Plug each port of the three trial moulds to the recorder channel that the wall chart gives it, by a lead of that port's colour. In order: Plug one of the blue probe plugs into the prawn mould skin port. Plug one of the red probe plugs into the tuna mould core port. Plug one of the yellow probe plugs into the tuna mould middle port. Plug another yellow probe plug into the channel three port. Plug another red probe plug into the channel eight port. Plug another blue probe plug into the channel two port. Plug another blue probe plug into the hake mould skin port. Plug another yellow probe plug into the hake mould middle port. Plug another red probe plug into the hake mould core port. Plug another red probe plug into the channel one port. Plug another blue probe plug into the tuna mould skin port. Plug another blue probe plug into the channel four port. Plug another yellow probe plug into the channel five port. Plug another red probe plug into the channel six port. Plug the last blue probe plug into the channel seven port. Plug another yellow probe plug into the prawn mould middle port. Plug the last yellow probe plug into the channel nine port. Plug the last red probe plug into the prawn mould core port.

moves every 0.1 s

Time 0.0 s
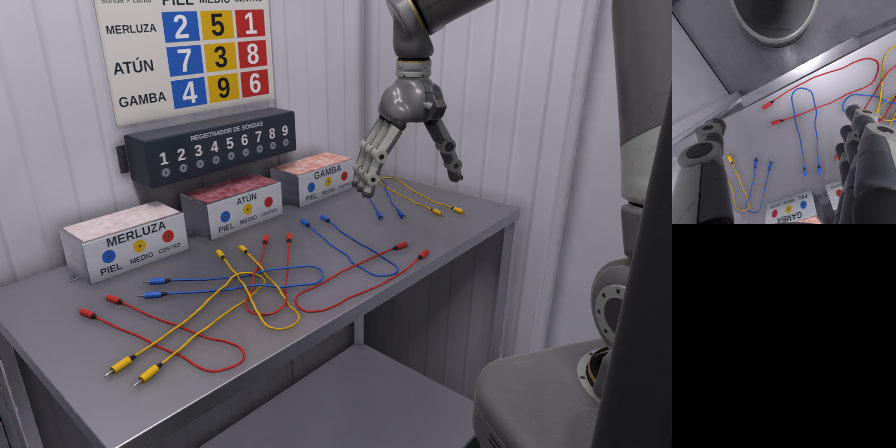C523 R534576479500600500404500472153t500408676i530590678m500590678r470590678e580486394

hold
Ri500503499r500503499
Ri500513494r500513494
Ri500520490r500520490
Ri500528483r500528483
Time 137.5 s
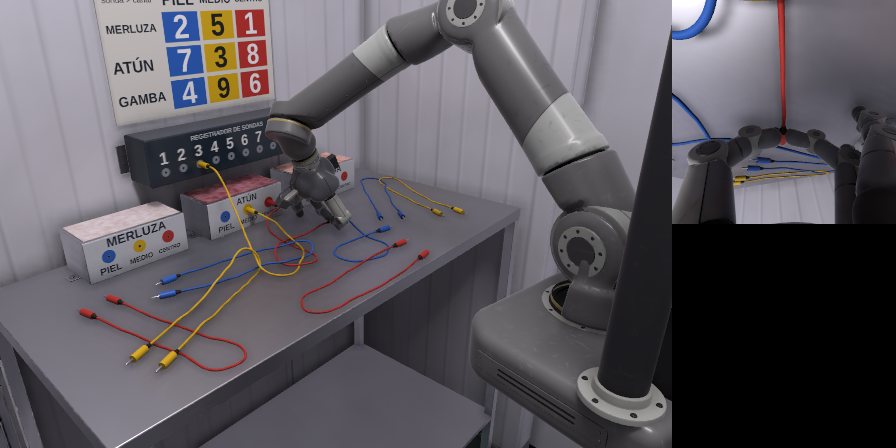C523 R497618531527589538440485578004t500485658i530596675m500512661r470595676e556508467

hold
hold
hold
R500502500499500498500t500509494m500485491
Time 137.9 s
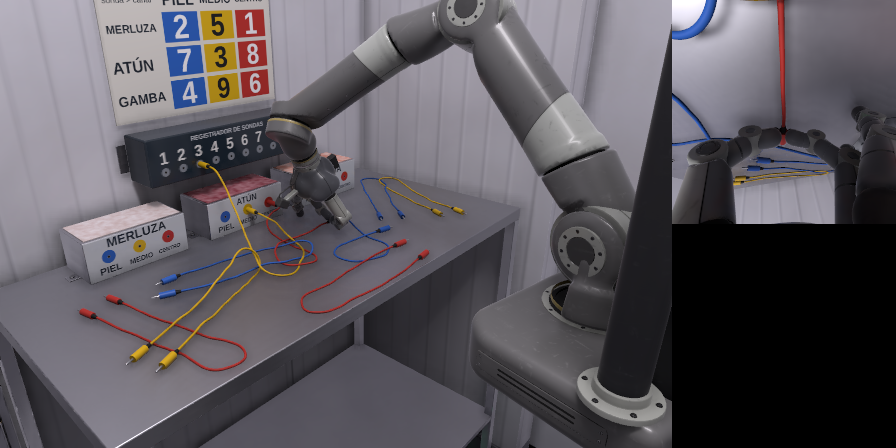C523 R497618531527589538440485578004t500485658i530596675m500512661r470595676e556508467

R500505499497499496500t500501499i500499500m500498499
R500507499496499496500t500499500i500499500m500501500
R500507499496499497500t500497500m500503500
Rt500495500i500497502m500504500
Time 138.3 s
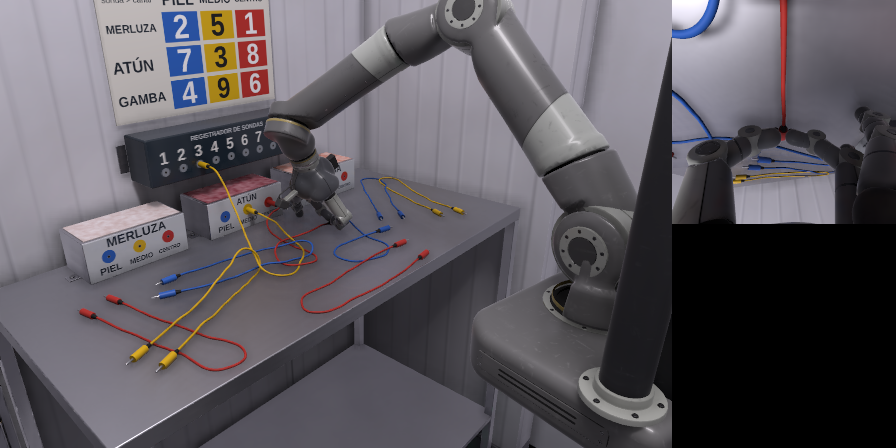C523 R497618530528589536439487578006t500484658i530600673m500513661r470595676e555509468

Rt500494500i500503499m500507500r500507497
Rt500496500i500509495r500517491
Rt500498500i500516491r500519489
Ri500517489m500501500r500516489
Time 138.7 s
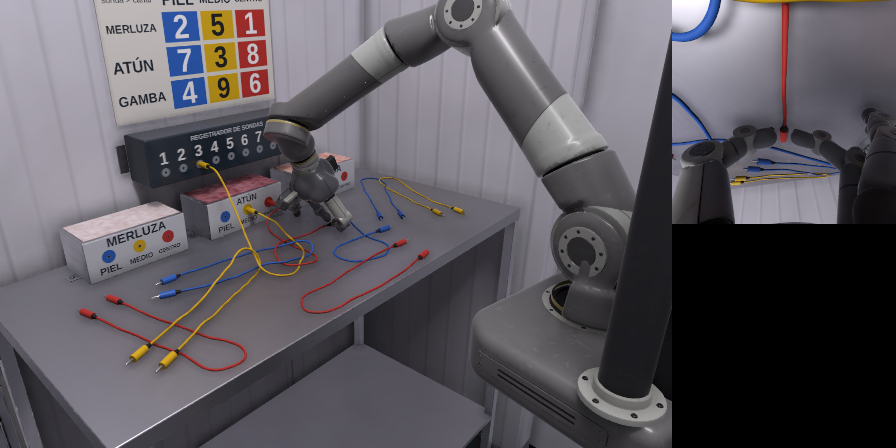C523 R497619530529589536439488578017t500479658i530610668m500519661r470609669e555509468

Ri500518486m500500499r500513490
Ri500513488r500510492
R502500501t500501500i500507494r500507494
R502501501i500501500
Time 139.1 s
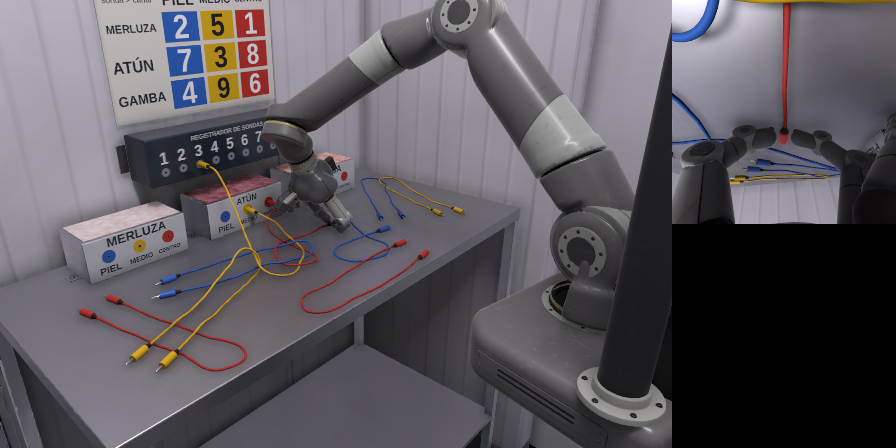C523 R497620530530589534438491578017t500479658i530627654m500519660r470623659e554510469

R502502501i500498503
R501502501r500501499
R501502501
hold
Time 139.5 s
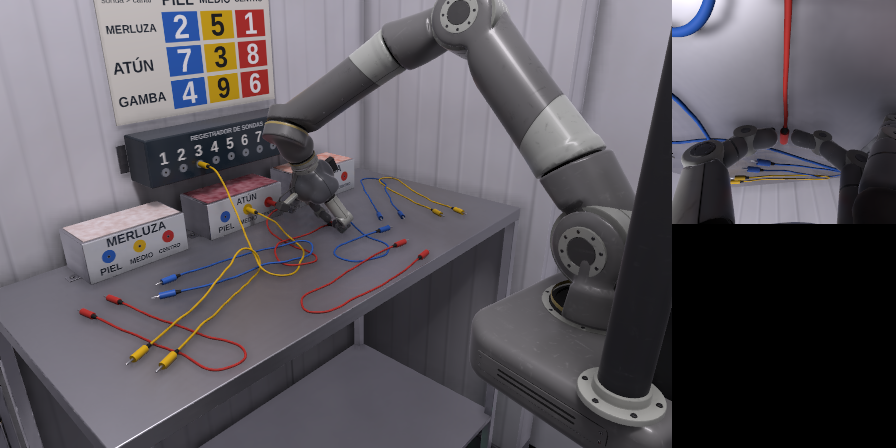C523 R498620531531589534438491578016t500480657i530625657m500519660r470624657e554510469

hold
Rt500504500m500495500
hold
Rm500495500
Rt500503501m500495500
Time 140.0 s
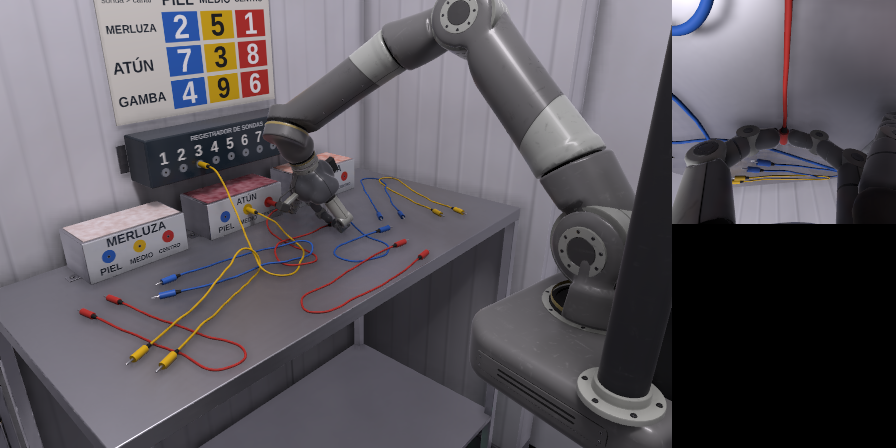C523 R498620531531589534438491578009t500483657i530624658m500515660r470624657e554510469

Rt500503501m500495500
Rt500503501m500500501
Rt500501499i500499500m500496497r500498502
Ri500498501r500496504
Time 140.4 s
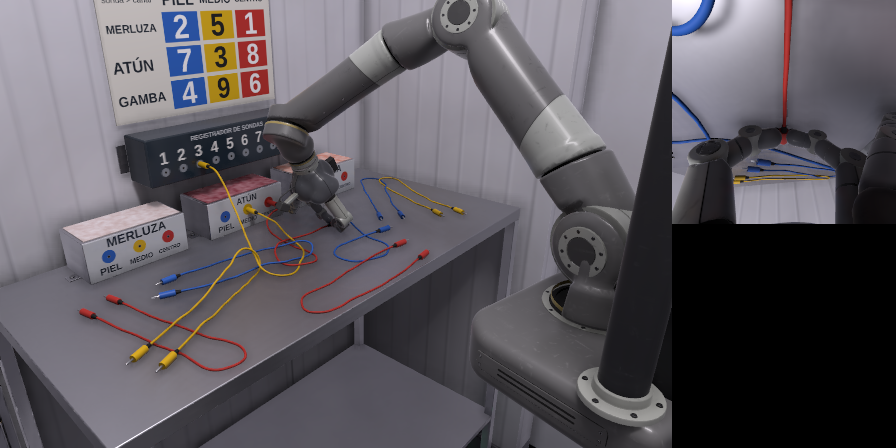C523 R498620531531589534438491578005t500485658i530623658m500513661r470624657e554510469

Rt500502499i500498502m500493497r500495505
Rr500495504
Rt500504498i500499500m500493497r500498501
Rm500492496r500499501
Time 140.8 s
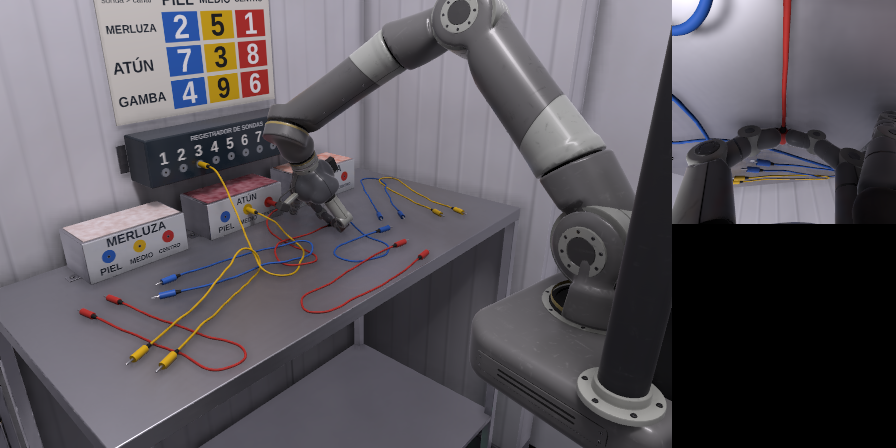C523 R498620531530589534438491578005t500484658i530620661m500512660r470616664e554510469

Rt500505498i500498501
R501501500t500505497i500499501m500491495r500503498
R501500500
R501499499t500506496i500499501m500489494r500499500
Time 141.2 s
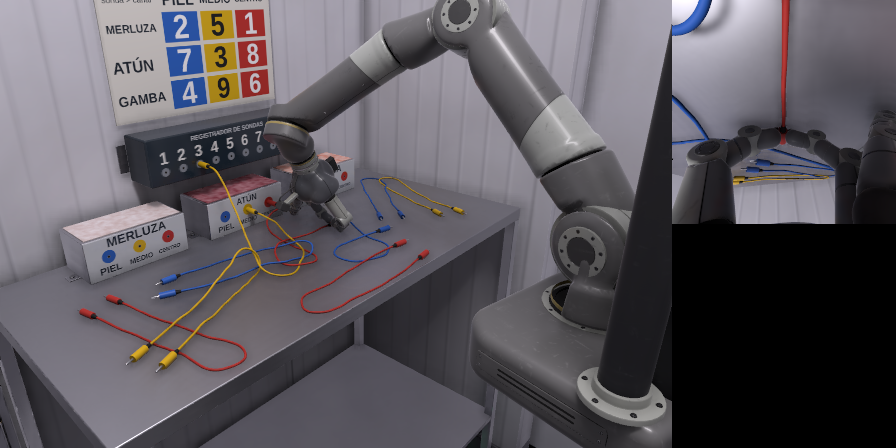C523 R497620531530589535438490578005t500484658i530618663m500512660r470618663e554510469

R502496500
R503491501t500507496i500498501m500488493r500497502
R505484502t500508496i500498501m500487493r500493505
R507478502i500497502r500492505
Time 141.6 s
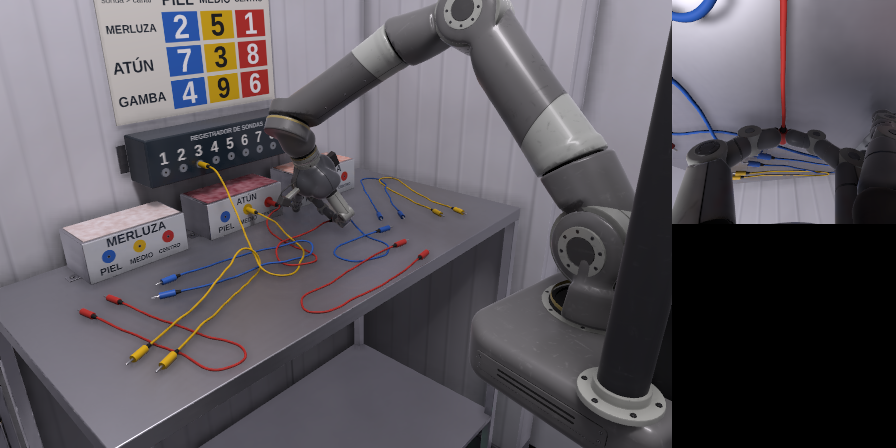C523 R499616531530589534438491578005t500484658i530616665m500512660r470614665e556508468

R510472506502498500500t500507496i500492505m500488493r500492505
R516467513506493502500r500492505
R522464520509487504500i500492505r500492505
R527466525512483506500t500509495i500492505m500485492r500492505
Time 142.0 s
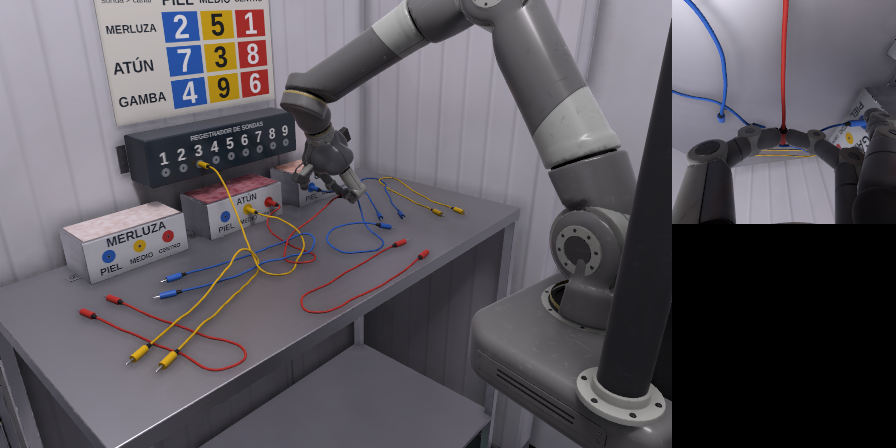C523 R505602537523587544430483570005t500484658i530608669m500512660r470604672e565499460

R524471526513480508500t500510494i500492505m500483490r500493504
R517476521511479510500t500511493i500492504m500482489
R508480515509478511500t500512493m500481488r500498501
R500485509507477512500m500480488r500500499
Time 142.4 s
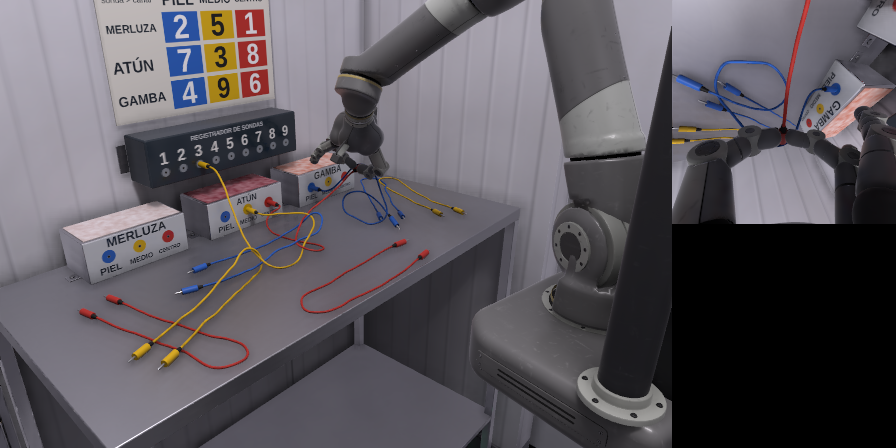C523 R512591547494579561417463541004t500484658i530599675m500512661r470598675e581490447

R495489506504479512500t500513492m500480487r500501499
R493492503502483511500i500501499m500479486r500502499
R492495502501486509500t500514492m500478486
R492496501501487508500
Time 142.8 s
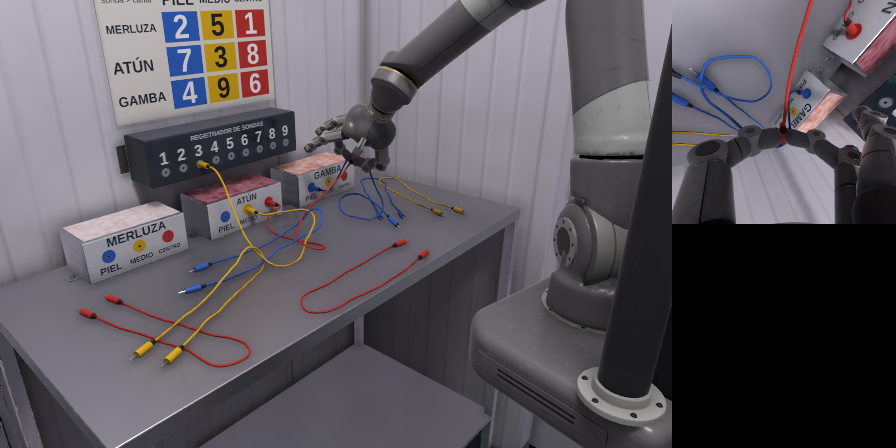C523 R508587549467574559416449516004t500484658i530598674m500512661r470599674e588487443

R492498501500488507500t500515491m500477485r500499500
R492498501499488507500t500515490i500499501m500476483r500498501e528507519
R492497501499488507500t500516490i500498501m500474482r500498501
R491497501499489507500
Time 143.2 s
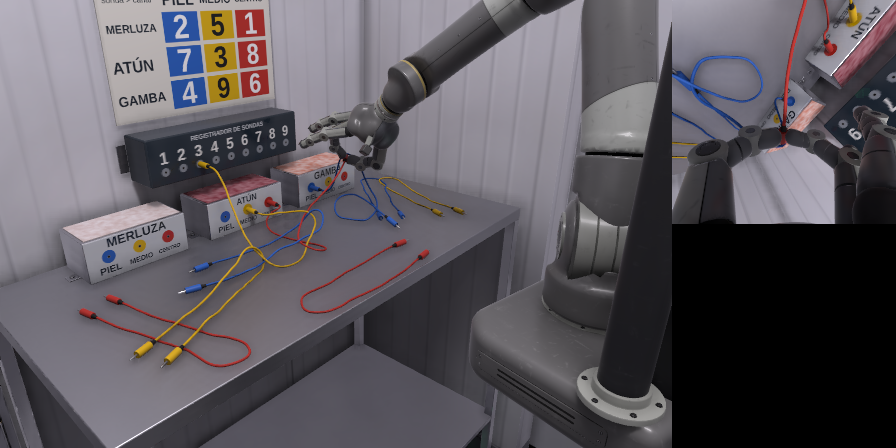C523 R505586548450570551419441502004t500485658i530598674m500512661r470598675e599490450

R491496501499488508500i500497501r500498501
R489496501498485509500e549529538
R489495501498484509500
R487495501497483510500t500517489i500499501m500473481r500498501
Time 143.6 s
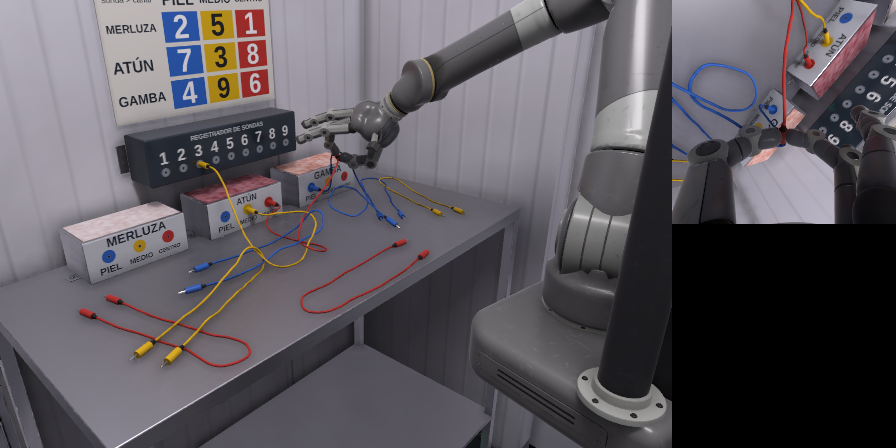C523 R500584548434564538427432488004t500485658i530595675m500512661r470596676e617501465

R486495501496483510500e541550545
R487496502496482510500e529551541
R483495501495480510500e519555542
R481495501493478511500e507558544
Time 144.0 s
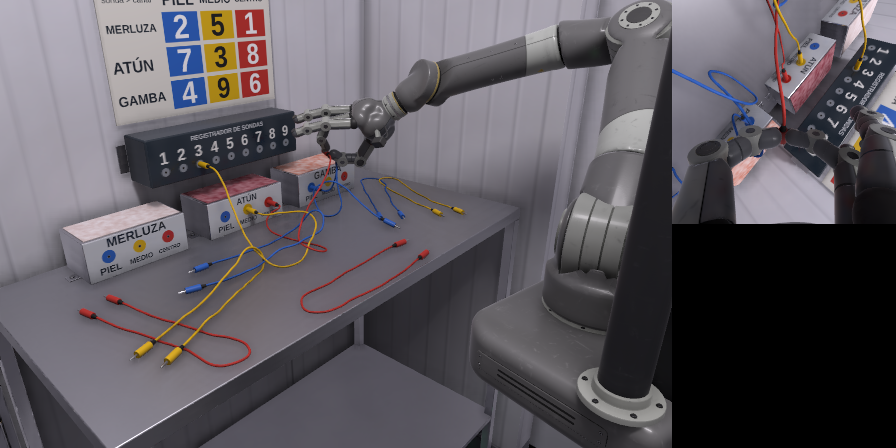C523 R495582548420557518440424476004t500485658i530595676m500512661r470595676e630522484

R479495502492476512500e493558544
R477496503491476511500
R474498504491479509500
R472500505492483507500
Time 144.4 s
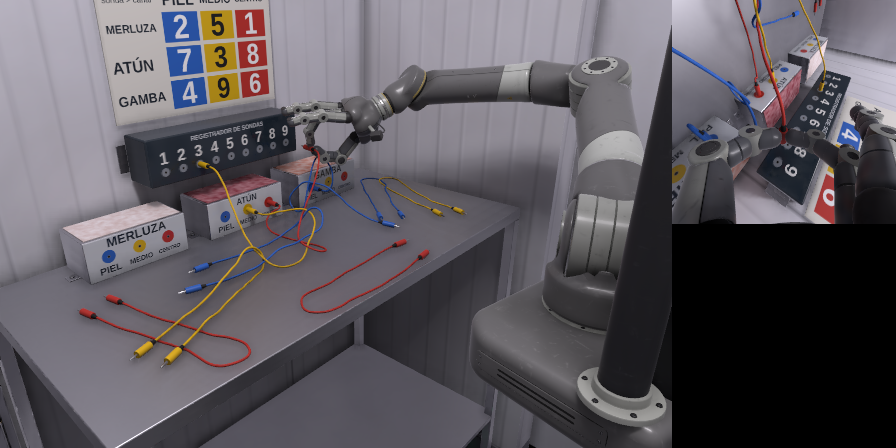C523 R484579548412543478465412469004t500485659i530595676m500512661r470595676e621544501

R475502505496490504500
R482503504
R490502503t500515491i500499501m500476484r500498500
R494501503t500511494i500496502m500481489r500496501
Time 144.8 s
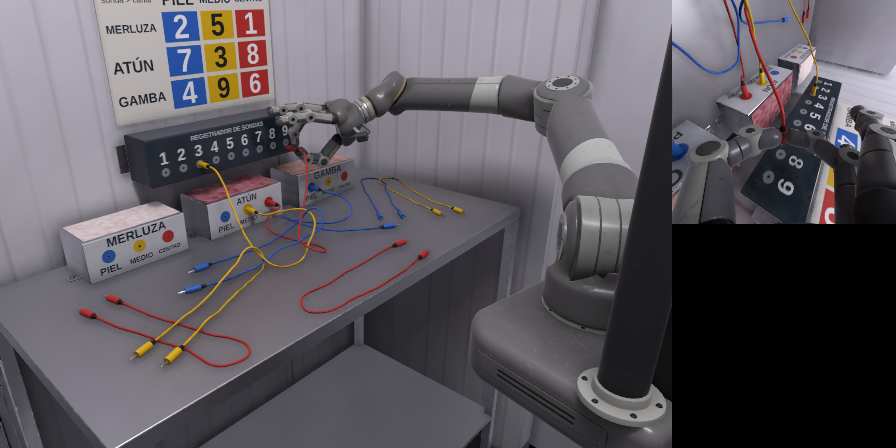C523 R476580549413539469471410469004t500485659i530595676m500512661r470594677e610551506

R496501502t500509495m500486492
Ri500499500r500500501
Rr500501500
hold
Ri500502499r500501499
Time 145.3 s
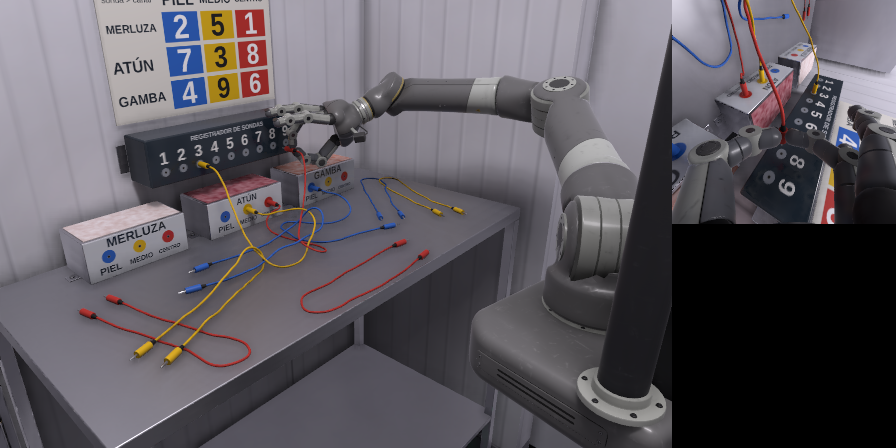C523 R475580550413539469471410469004t500485659i530592677m500511662r470593677e609551506

hold
R499500500
R496500504499500500500
R491500508
R489501510
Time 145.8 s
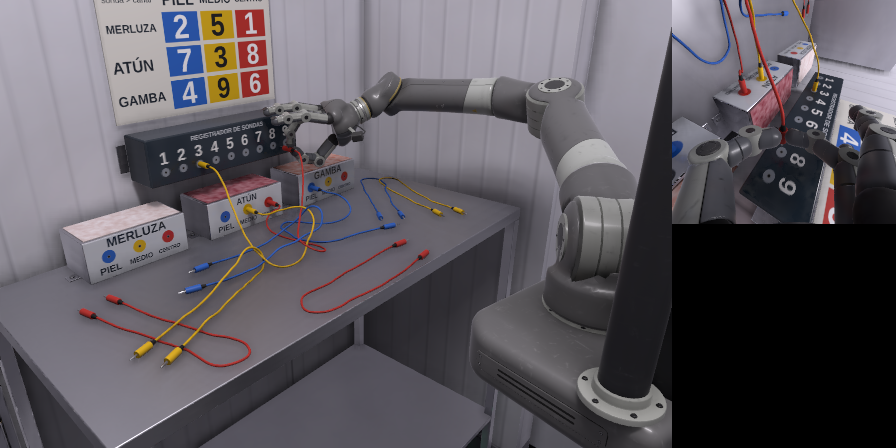C523 R473580552413539469471409470004t500485659i530594677m500511662r470594676e606552507

R489500510500501500500
R492500509
R494500506
R496500504
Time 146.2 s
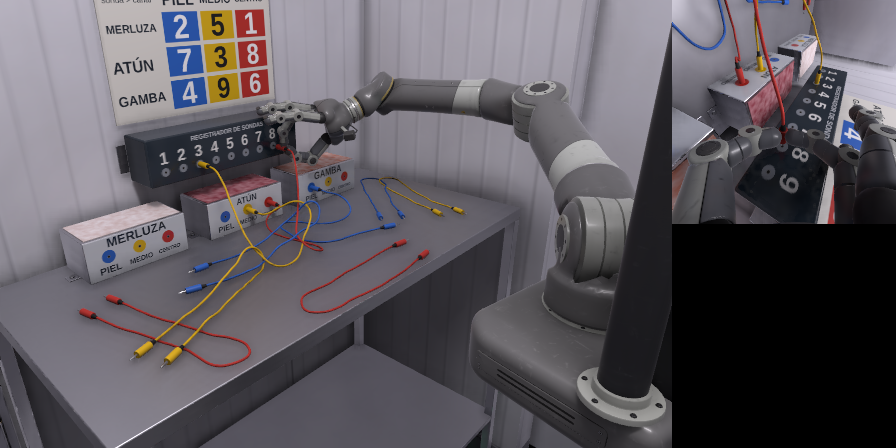C523 R469580555413539469470409470004t500485659i530594677m500511662r470594676e600553508

R497500503
R497500503
R497500504
Rt500510494m500484490r500501500
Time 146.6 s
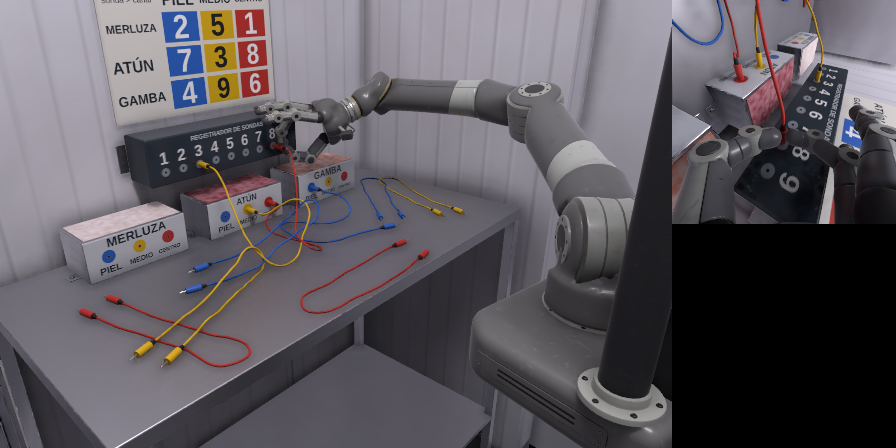C523 R468580556413539469470409470004t500485659i530594677m500511662r470594676e598554508

R498500502t500512493i500501500m500481488
Rt500514492m500479486
Rt500515490m500477484
Rt500517489m500473481
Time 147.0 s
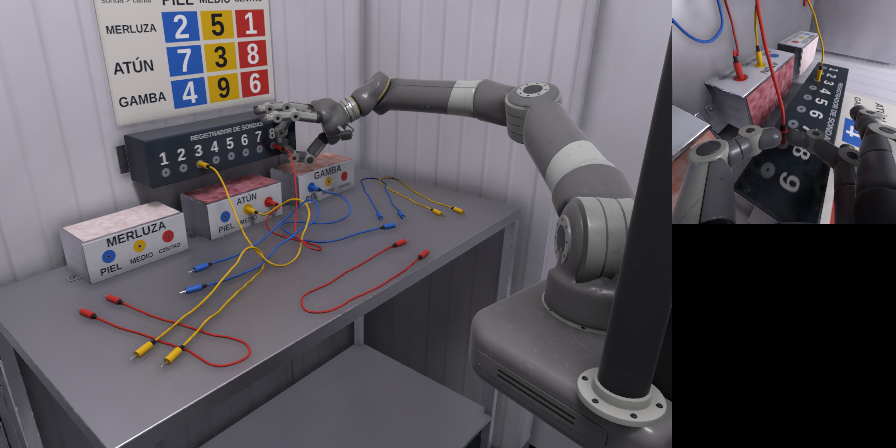C523 R467580557413539470470409470004t500485659i530595676m500511662r470595676e597554508

R498499502
R496499504
R495500505
R494500506500500500500
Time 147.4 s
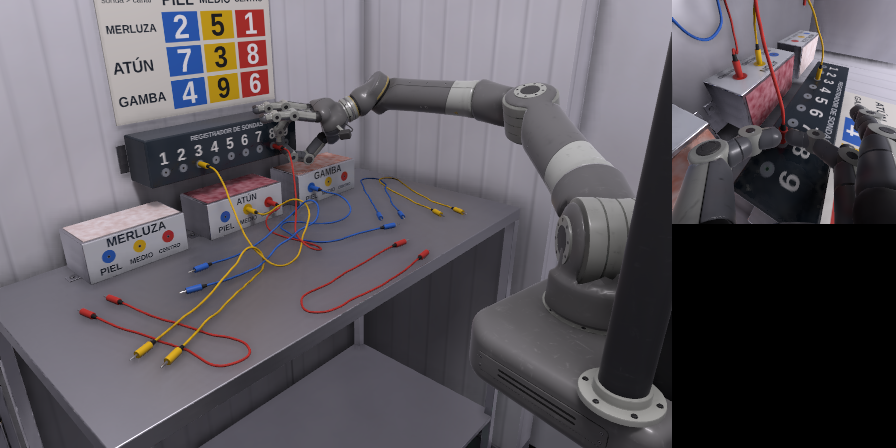C523 R467580557413539469470409470004t500484659i530595676m500511661r470595676e596554508

R494500507
R493500507
R494500506
R495500505
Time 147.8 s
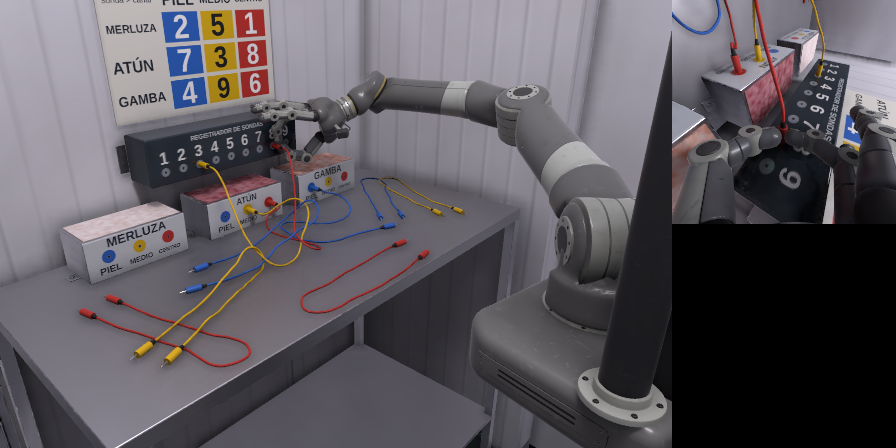C523 R465580559413539469470409471004t500484659i530595676m500511661r470595676e593555508

hold
hold
hold
hold
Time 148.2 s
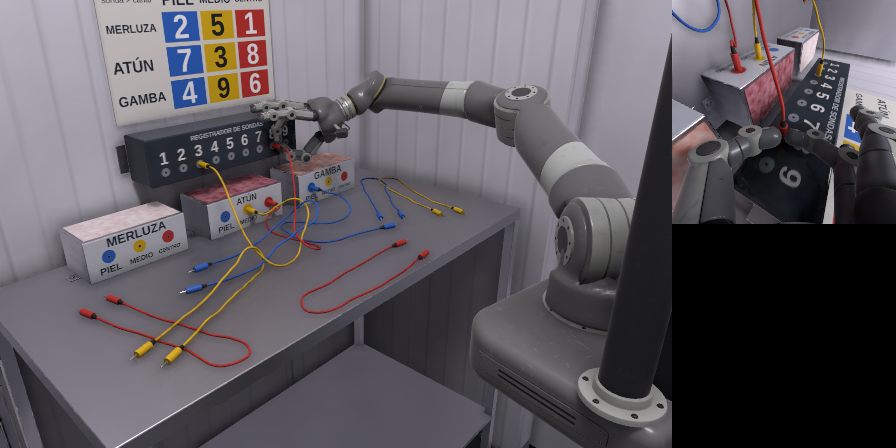C523 R465580559413539469470409470004t500484659i530595676m500511661r470595676e592555508

R498500501t500515490m500477485
R500500499t500507496m500490494
R501500499t500499500m500501500
Rt500498500m500502500
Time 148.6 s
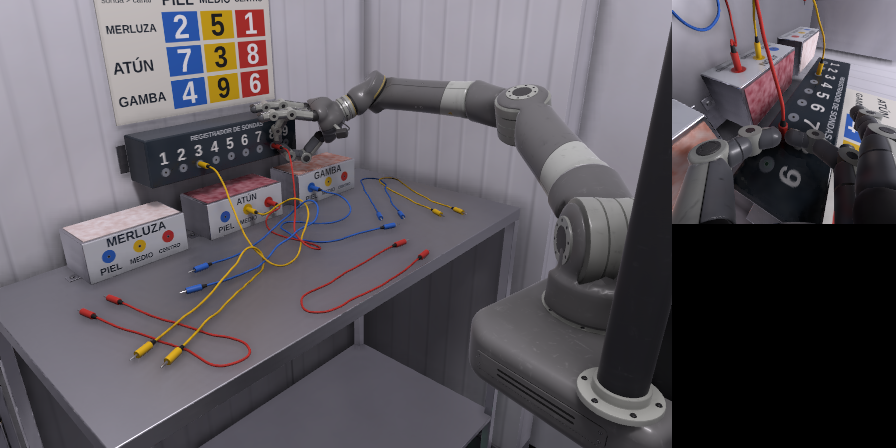C523 R465580559413539469470409470004t500484659i530595676m500511661r470595676e593555508

Rt500496500m500504500
R502499498t500495500m500505500
R512494495t500495499i500512493m500507499r500512494
R524489488500499499500t500497499i500518490m500505499r500517491
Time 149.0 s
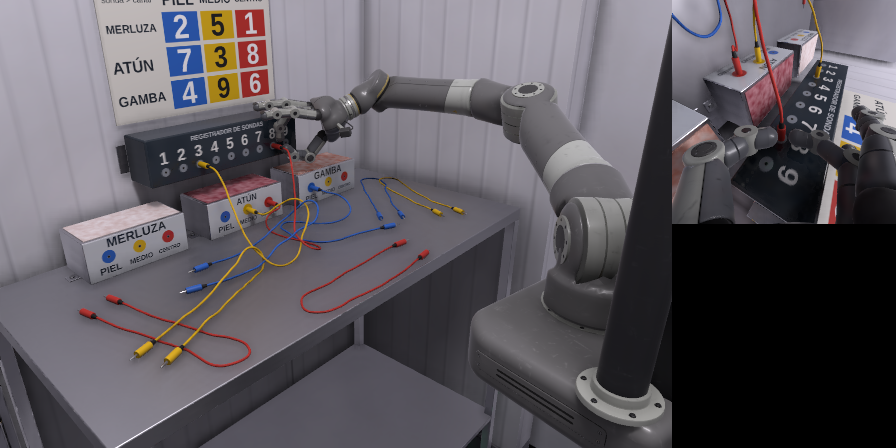C523 R467579558413539469470409470013t500480659i530597676m500516661r470597675e596554508

R530485474503495497500t500499499i500520488r500521487
R525486460506490495500i500518488m500501500r500515490
R506494451510483492500i500513490r500512490
R488502447514478489500r500508493
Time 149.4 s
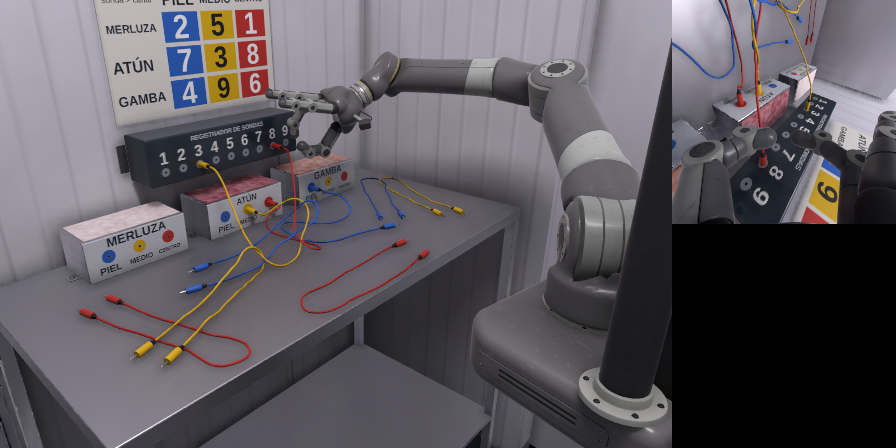C523 R476575540423550460470417454017t500479658i530622659m500519660r470620661e605544504

R477506445516475489500i500503497r500504496
R476506444517475490500i500504497r500503497
R475507446518475493500r500503497e464483493
R473510448519475495500i500503497e465486492
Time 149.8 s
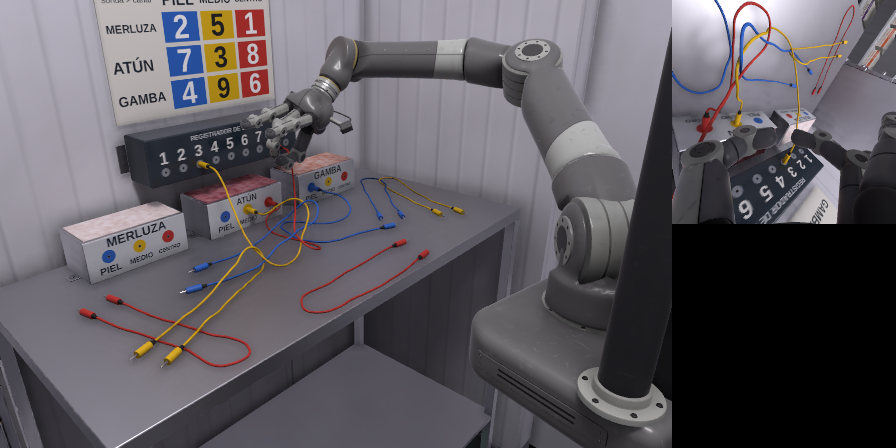C523 R468578519444568453481434428017t500479658i530623658m500519660r470618663e591534500

R469514453519476497500r500503497e462488491
R466517456519476498500e460492491
R462520460520476500500
R460522462520476503500
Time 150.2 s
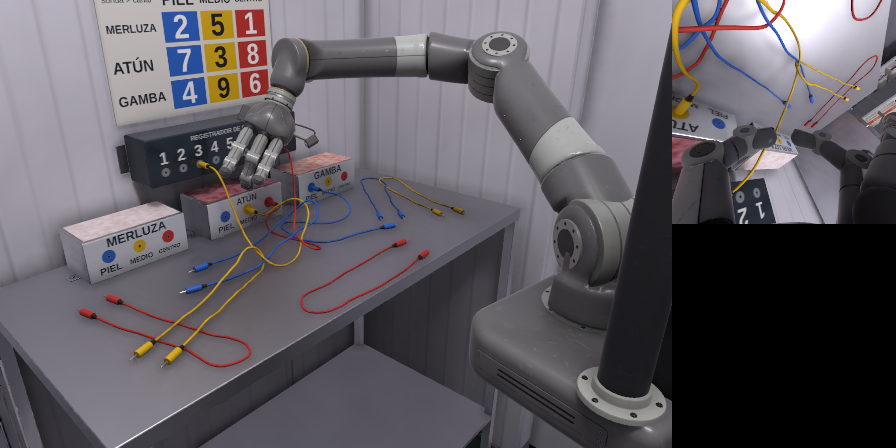C523 R454586499462582458511459410017t500479658i530625657m500519660r470616665e574531496

R460523462519477506500r500506495
R462524463518478507500
R468529469515481507500
R476533476511486506500r500505496
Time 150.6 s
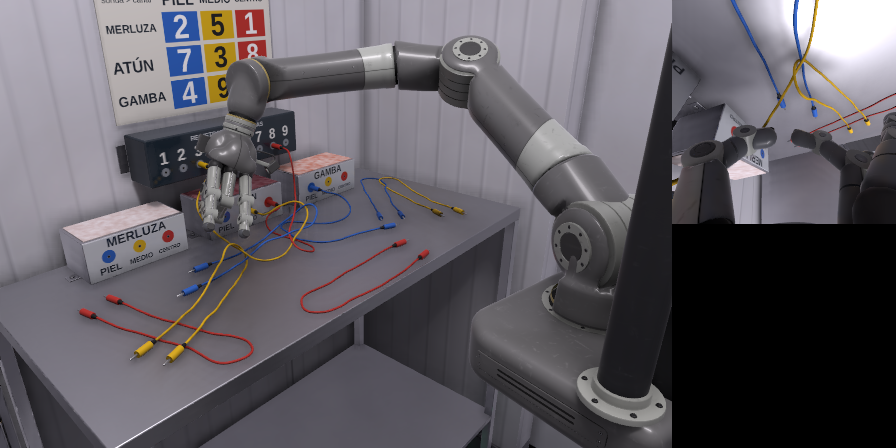C523 R439597483466589468545485412017t500479658i530625657m500519660r470618663e560532492

R488532488505492504500t500501500r500505496e493516506
R498526498r500505496
R501516501500500501500r500504496
R499506499
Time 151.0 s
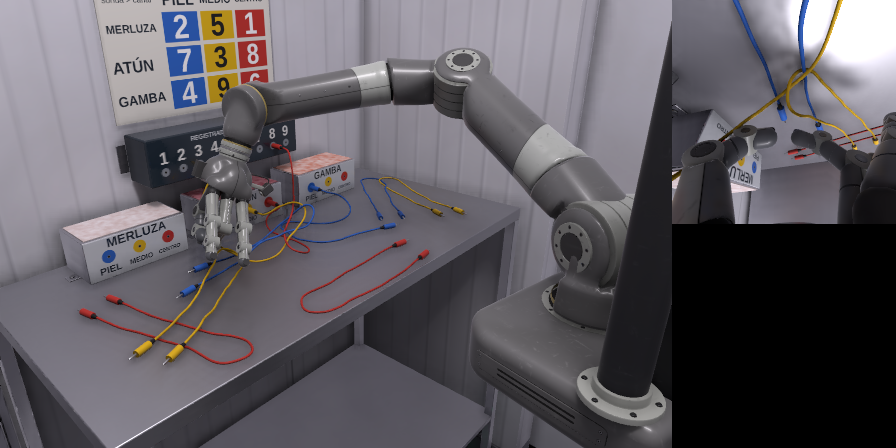C523 R436609480465589470552491415016t500479658i530625657m500519660r470623658e558537494

hold
hold
hold
hold
hold
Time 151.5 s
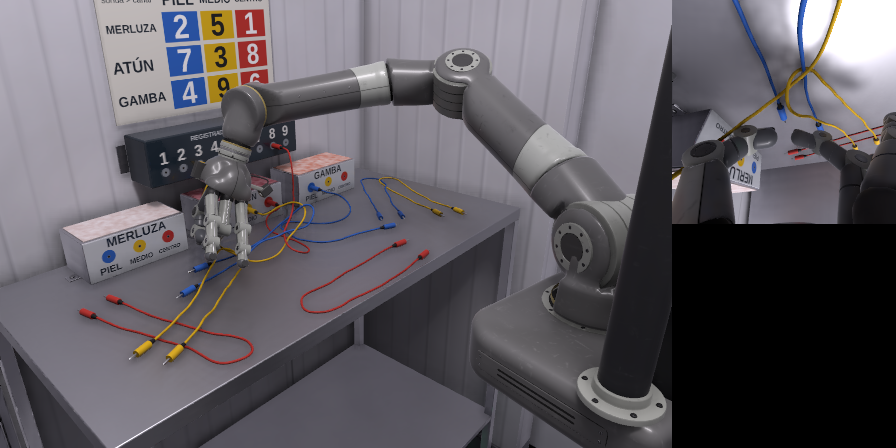C523 R435609480465589470551491415016t500480658i530625657m500519660r470624657e557537494

R499511499500498500500
R499522498500496500500
R498524498
R499518499500499500500
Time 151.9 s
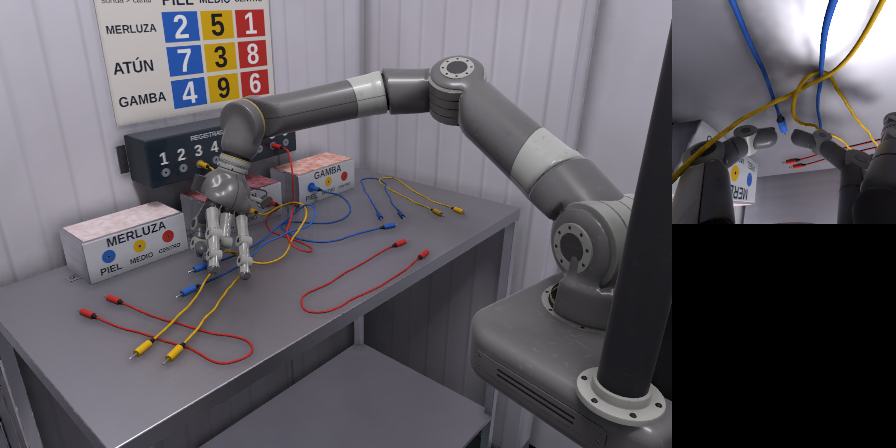C523 R435616479466589469554491417016t500480658i530625657m500519660r470624657e556541495

R501512500
R501508501
R500504501
R500502500
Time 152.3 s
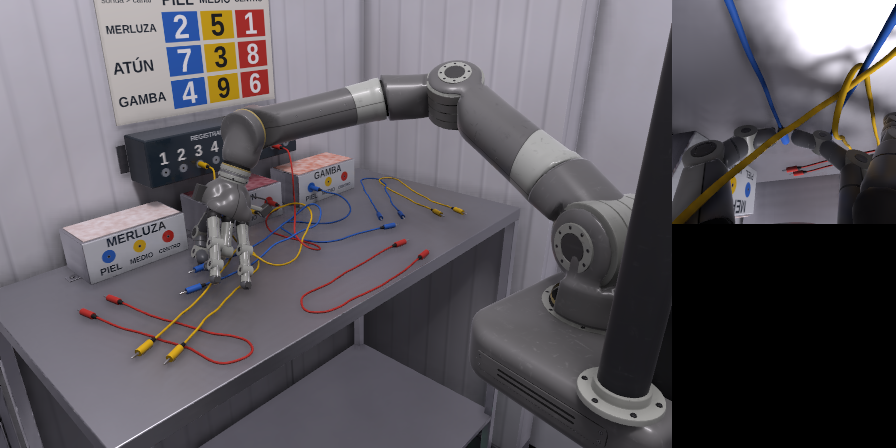C523 R435620479466589469555491417016t500480658i530625657m500519660r470624657e555543495

Rt500499500
hold
Rt500503501m500495500
R501501500t500504501
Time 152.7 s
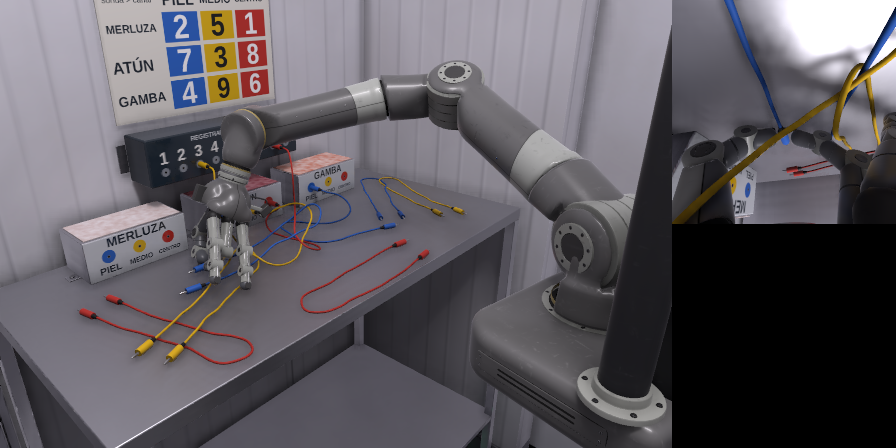C523 R435620479466589469555492417015t500480657i530625657m500518660r470624657e555543495

Rm500495500
Rt500504500m500495499
Rt500503500m500495500
Rt500501499i500499501m500495498r500499501
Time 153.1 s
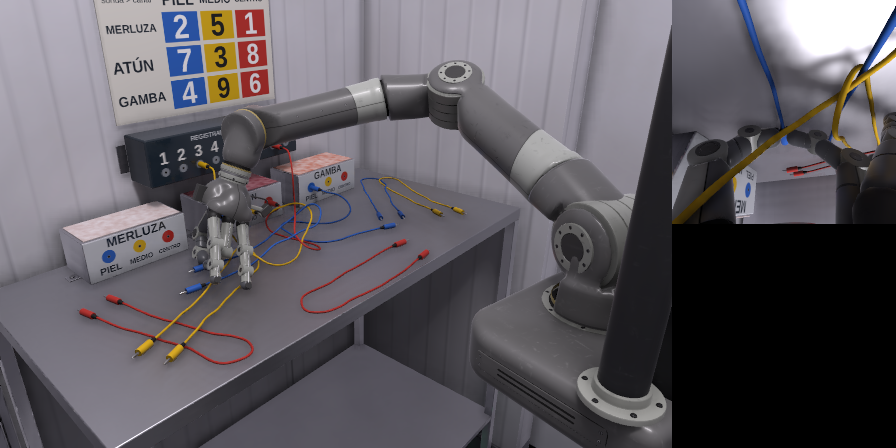C523 R435620479466589469555492417006t500484658i530625657m500513661r470624657e556542495

Rt500506496i500494505m500487492r500495505
Rt500512492i500493506m500479485r500493506
Rt500513492i500492506m500477484r500493506
Rt500515491i500492506m500476483r500492506
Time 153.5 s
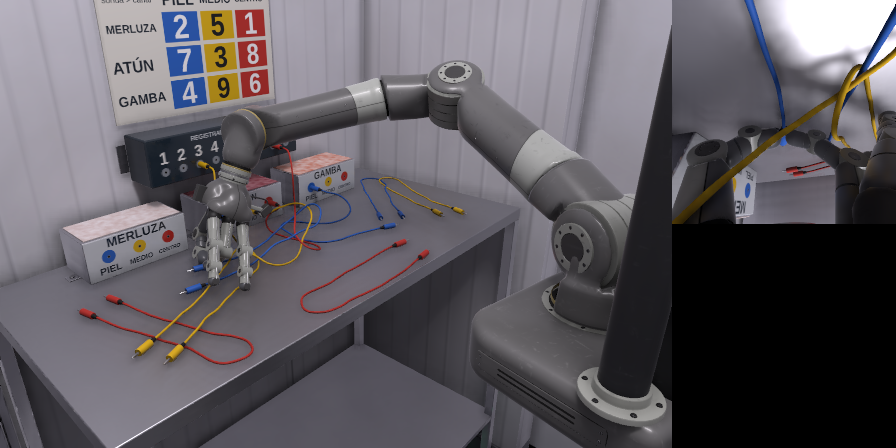C523 R435620479466589469555491417005t500484657i530620661m500512660r470618662e556543495

Ri500492506m500475484r500492506
Ri500492506r500492506
Rr500492505
Ri500492506r500492505
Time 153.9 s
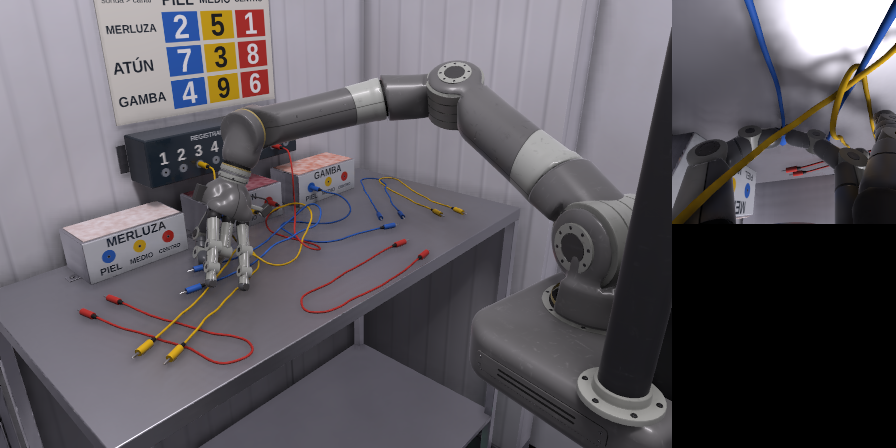C523 R435620479467589468555490417004t500484658i530617663m500512661r470609669e555543495

R499500501
R500499501t500516490m500474482r500494504
R500497501
R500493501i500492505
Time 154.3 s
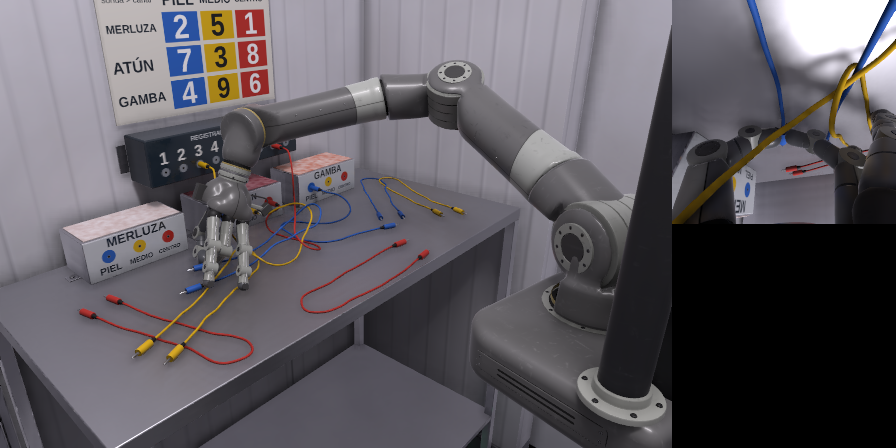C523 R435619479467589468555490417004t500484658i530615665m500512661r470602674e555542495

R500488501t500517490i500492505r500500499
R501481501t500515491i500492505m500476484
R502474502500501500500t500512493i500492505m500481488r500499500
R504465503498504499500t500509495i500492505m500486492r500494503
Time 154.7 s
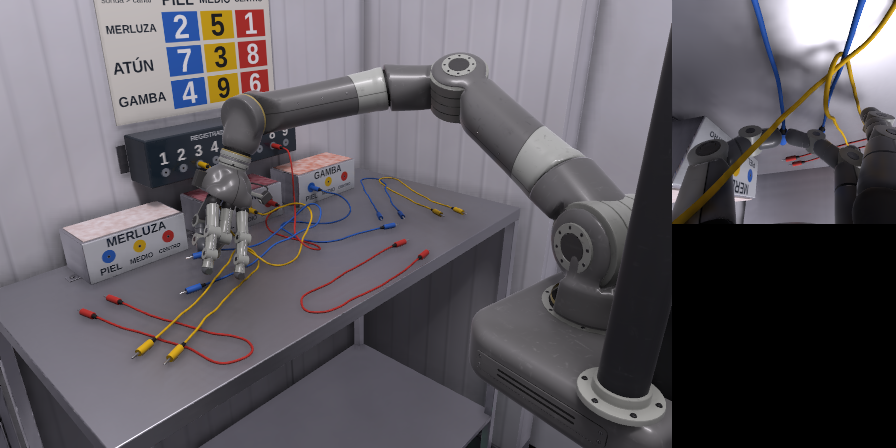C523 R436611480466589469554491416004t500485658i530605672m500512661r470601673e557538494

R505457503495507497500i500491504r500493503e505486494
R508457503490512495500i500494503r500496502
R509463504487518493500m500485491r500498501
R509471505485520493500t500511494i500497501m500482489
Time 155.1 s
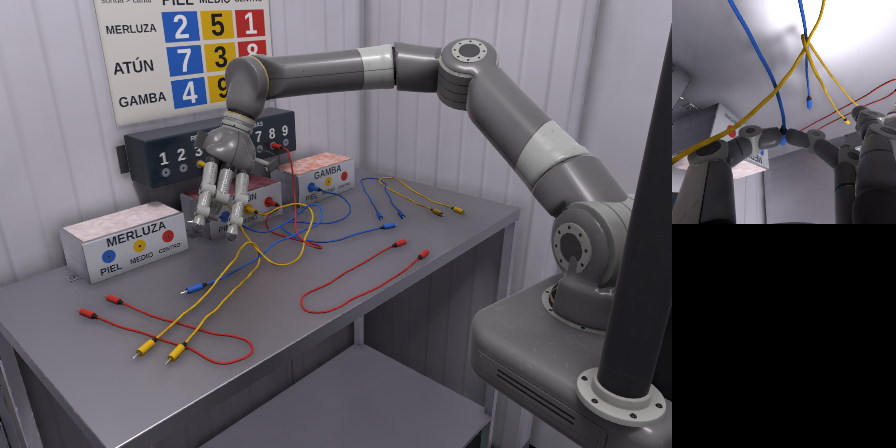C523 R439594481466587464536476410004t500485658i530596676m500512661r470595676e560532492

R509477505484520495500t500512492m500480487r500499500
R508483506483521496500t500514491i500499500m500478485
R507485507483521497500t500515490m500476483
R505487507483520500500t500517489m500474481
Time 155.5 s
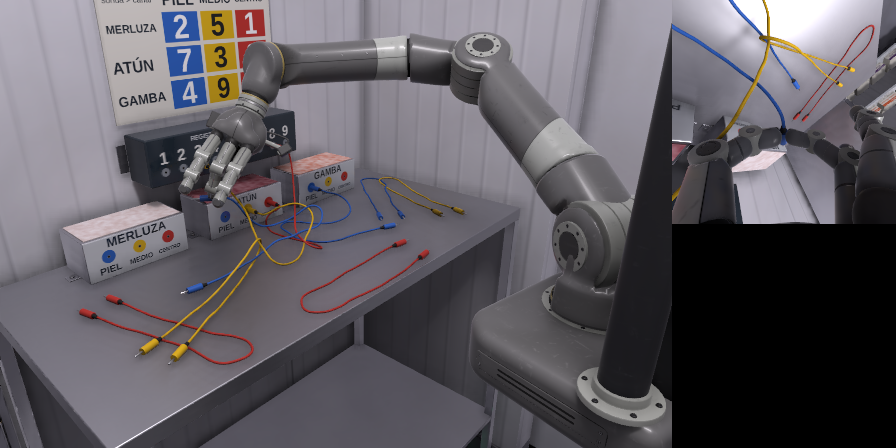C523 R442586483461581456508455411004t500485659i530594676m500512661r470594677e566531493

R503489509483520501500
R502491512483521502500
R500493513483521504500
R499494514484521506500
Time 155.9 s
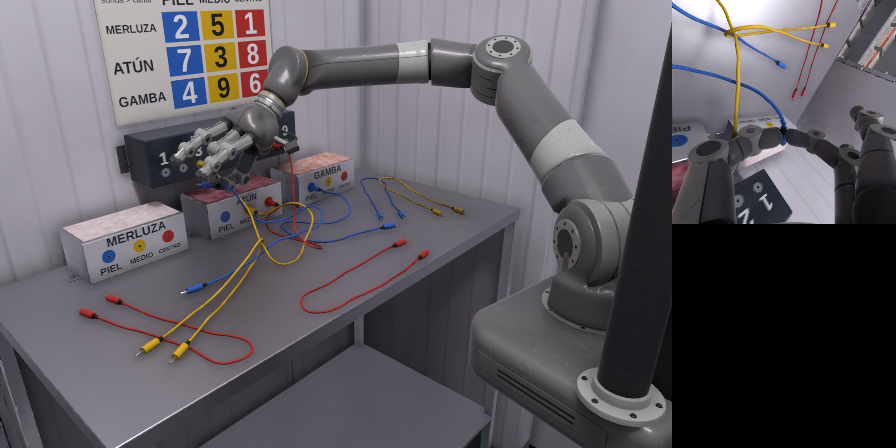C523 R442580488443566452480432430004t500485659i530594676m500512661r470594676e577533498

R497496517484521507500
R495497518485521509500e528518512
R493499520486521509500
R490501521488518509500
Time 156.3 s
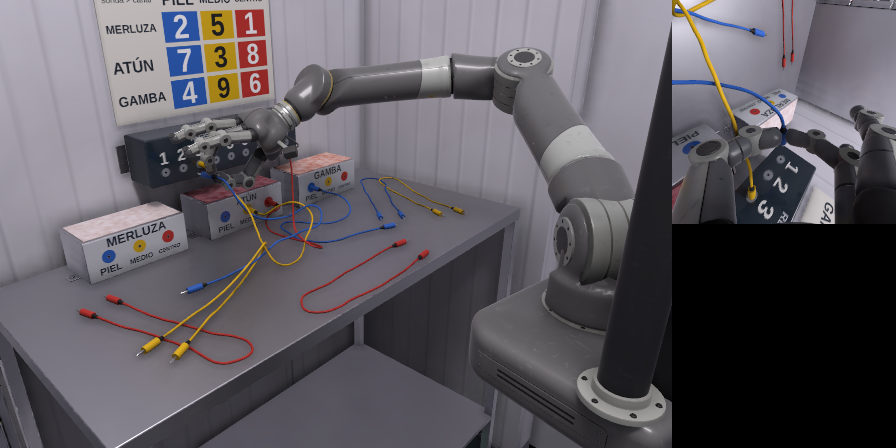C523 R439579495425551458470417453004t500485659i530594676m500512661r470594676e589538502

R487503521491515509500
R488505518495510506500
R492505513498505503500
R494503507
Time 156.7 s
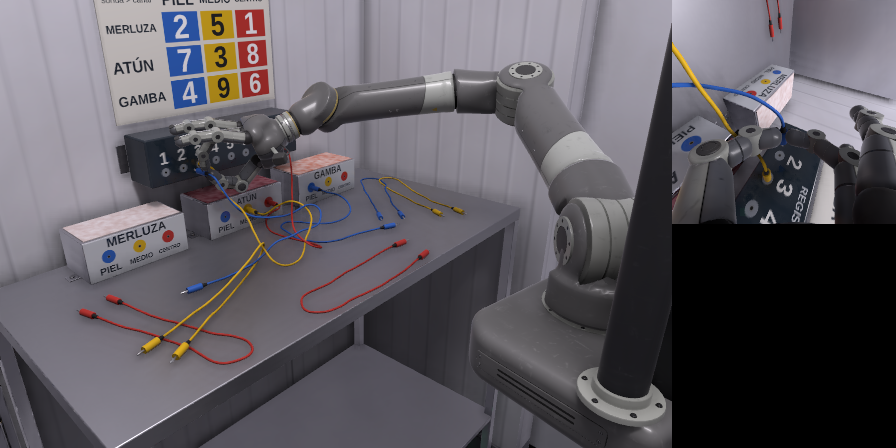C523 R434580504413539468470409470004t500485659i530594676m500512661r470594676e590545505

R495502504t500515490i500499500m500475483
R497500502t500512493i500497501m500480488r500497501
R498500500t500509495i500496502m500485492r500496502
Ri500499501m500486492r500498501
